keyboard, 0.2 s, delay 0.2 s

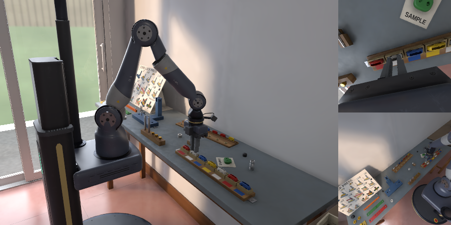R 121 517 1027, 0 100 0, 55 0 -84, 15. Base. Camera 570, 1 32 95, 100 -2 0

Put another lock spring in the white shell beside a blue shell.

> a1 r8 w5
